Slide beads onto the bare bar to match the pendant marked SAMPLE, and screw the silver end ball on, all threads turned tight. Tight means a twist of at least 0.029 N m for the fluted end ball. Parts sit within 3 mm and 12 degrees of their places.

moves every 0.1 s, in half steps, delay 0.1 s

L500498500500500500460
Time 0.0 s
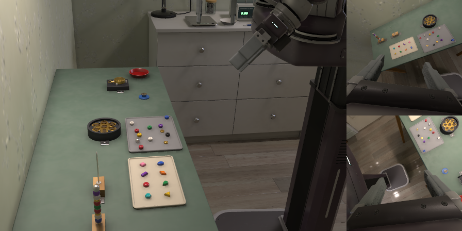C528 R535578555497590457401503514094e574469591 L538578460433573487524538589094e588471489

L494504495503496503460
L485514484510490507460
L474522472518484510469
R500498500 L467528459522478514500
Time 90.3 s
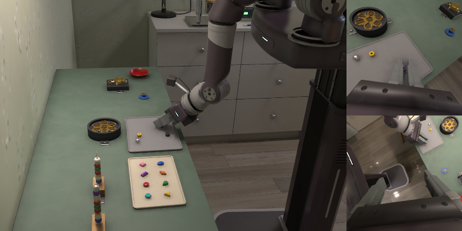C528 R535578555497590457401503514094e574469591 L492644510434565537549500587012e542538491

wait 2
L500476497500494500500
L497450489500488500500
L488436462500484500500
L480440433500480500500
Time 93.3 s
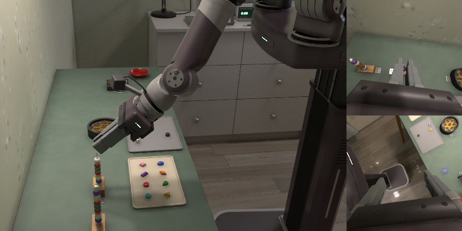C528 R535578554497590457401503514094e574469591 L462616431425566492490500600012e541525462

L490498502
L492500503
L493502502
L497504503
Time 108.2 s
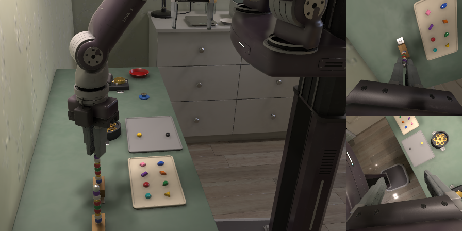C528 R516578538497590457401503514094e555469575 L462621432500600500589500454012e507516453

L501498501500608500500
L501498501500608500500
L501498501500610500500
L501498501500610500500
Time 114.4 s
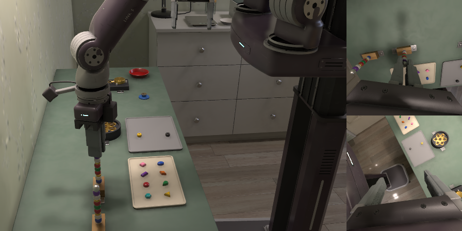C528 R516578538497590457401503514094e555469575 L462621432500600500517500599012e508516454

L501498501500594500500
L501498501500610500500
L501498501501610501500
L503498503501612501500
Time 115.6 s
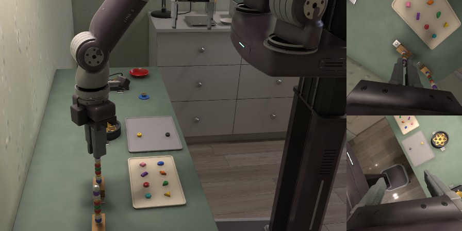C528 R516578538497590457401503514094e555469575 L462621432500600500551500414012e508516454

L501498501500612500500
L503498503500612500500
L503498503501610499500
L501498501501612499500
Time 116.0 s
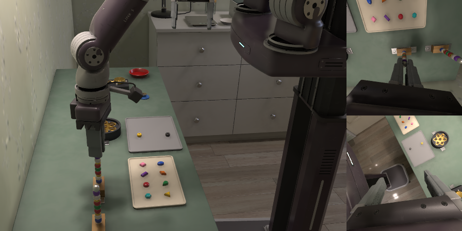C528 R516578538497590457401503514094e555469575 L462621432500600500480500402012e508516454

L501498501501610501500
L501498501501610501500
L501498501500610500500
L501498501500610500500
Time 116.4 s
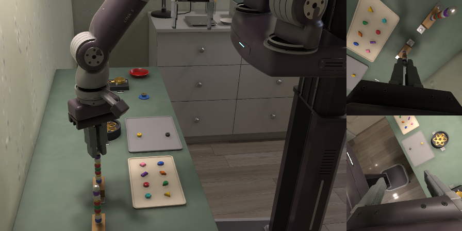C528 R516578538497590457401503514094e555469575 L462621432500600500409500458012e508517454

L501498501501610501500
L501498501501612501500
L503498503500612500500
L503498503500612500500
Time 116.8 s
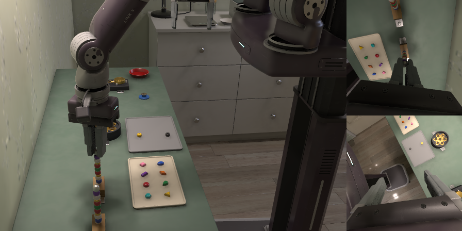C528 R516578538497590457401503514094e555469575 L462621432500600500405500530012e508517454

L501498501500604500510
L501498501500566500507
hold
hold
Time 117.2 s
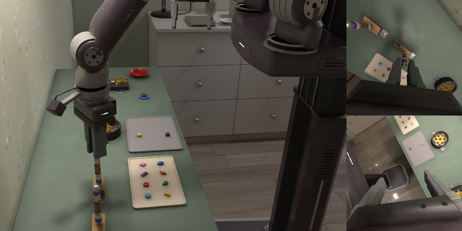C528 R516578538497590457401503514094e555469575 L462621432500600500438500579019e508517454

hold
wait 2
L501498501500454500500
L501498501500408500500
L503498500500390500500
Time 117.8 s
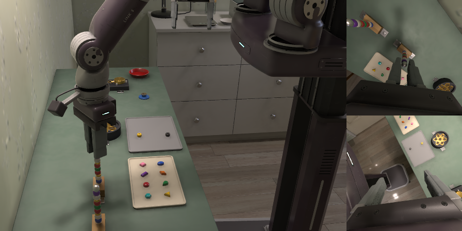C528 R516578538497590457401503514094e555469575 L462621432500600500428500570019e508517454

L504498501499388501500
L503498503499388501500
L500496503500388500500
L501496501499388499500
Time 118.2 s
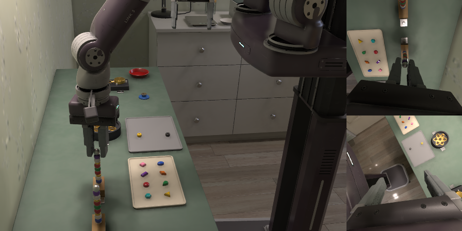C528 R516578538497590457401503514094e555469575 L462621432500600500401500483019e508517454

L501498501499390499500
L501498501500388500500
L501498501500390500500
L501498501500390500500
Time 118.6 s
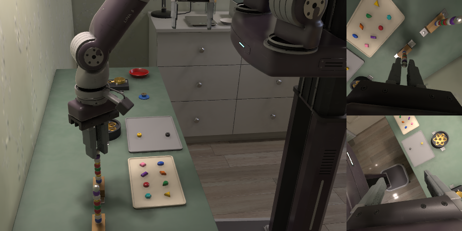C528 R516578538497590457401503514094e555469575 L462621432500600500447500415019e508517454

L503498503500390500500
L501496501499388499500
L501496501499390499500
L501498501499390501500
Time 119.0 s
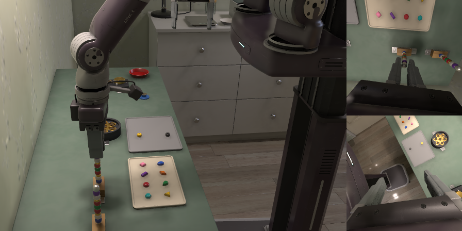C528 R516578538497590457401503514094e555469575 L462621432501600500527500404019e508517454

L501498501499390501500
Re499502499 L501498501500390500500e494496497
L501498501500390500500
L504498501500390500500
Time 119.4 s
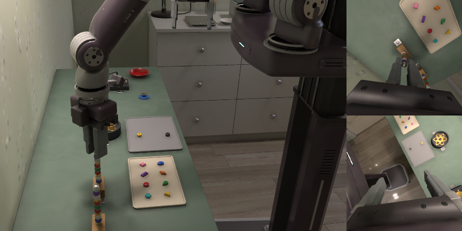C528 R516578538497590457401503514094e555469575 L462621432500600500589500455019e508516454

L503498503500388500500
L501498501500390500500
L501498501499388499500
L501498501497388500500
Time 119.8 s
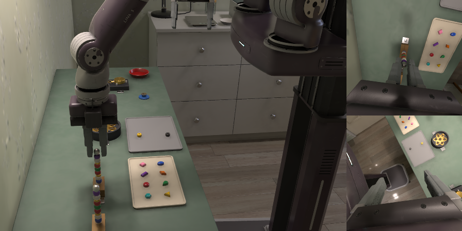C528 R516578538497590457401503514094e555469575 L462621432500600501593500536019e508517453

L501498501497388500500
L501498501500388500500
L503498503500396500500
L503498503499436501500
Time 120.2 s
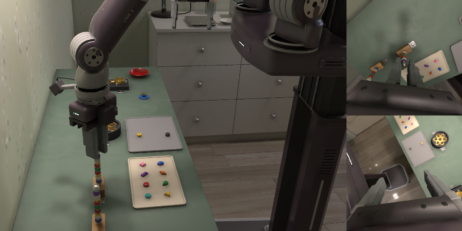C528 R516578538497590457401503514094e555469575 L462621432500600501536499593019e508517454

L501496501499476501500
hold
L501498501500500500490
L501498501
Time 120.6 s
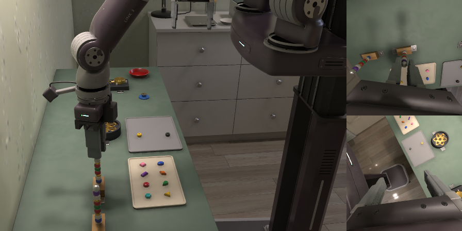C528 R516578538497590457401503514094e555469575 L462621432500600500517500599019e508516454

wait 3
L501498501500500500496
hold
hold
L503498503500548500500
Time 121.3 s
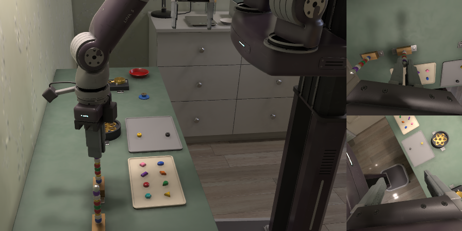C528 R516578538497590457401503514094e555469575 L462621432500600500517500599012e508516454

L503498503500594500500
L501498501500608500500
L501498501501610501500
L501498501501610501500
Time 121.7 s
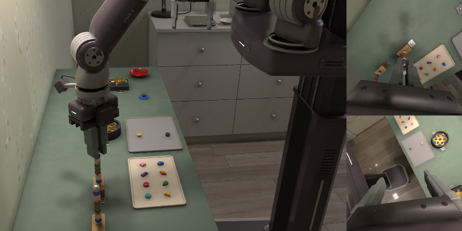C528 R516578538497590457401503514094e555469575 L462621432500600500580500559012e508516454

L501498501500610500500
L501498501500612500500
L501498501500612500500
L501498501500610500500
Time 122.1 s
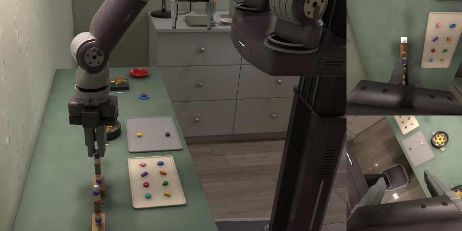C528 R516578538497590457401503514094e555469575 L462621432500600500598500480012e508517454

L503498503501612499500
L503498503501610499500
L501498501500610500500
L501498501501612501500
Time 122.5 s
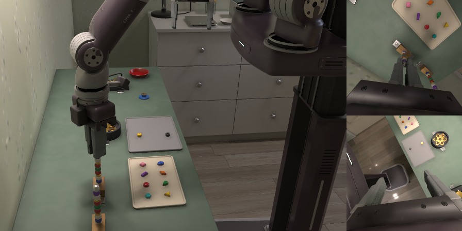C528 R516578538497590457401503514094e555469575 L462621432500600500552500414012e508517454

L501498501501612501500
L503498500500610500500
L501498501500612500500
L501498501500612500500
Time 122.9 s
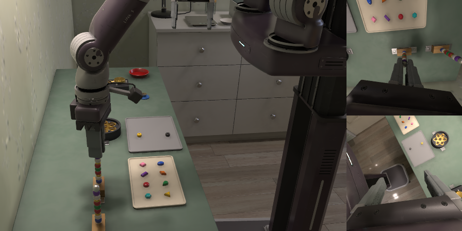C528 R516578538497590457401503514094e555469575 L462622432500600500470500405012e508517454

L503498503500610500500
L503498503500610500500
L501498501501612501500
L501498501501610501500
